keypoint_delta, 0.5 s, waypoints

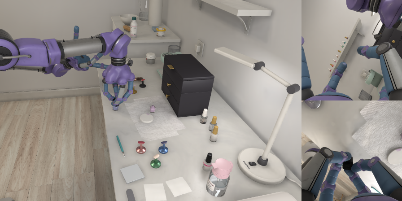R -109 565 894, 0 100 0, 38 0 -93, 6, tips 0 -15 175, -5 17 162, -27 11 171, -12 -23 173. L -215 399 1081, 86 -47 -19, 3 41 -91, 45, tips 0 33 179, 146 0 158, 0 -33 179, -145 0 159. Camera 608, 3 53 85, 100 -6 0

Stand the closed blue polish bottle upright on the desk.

R500495500502500494498500506t493526480i495464496m545464470r535541470 L500500500t500501500i500500500m500500500r499500499
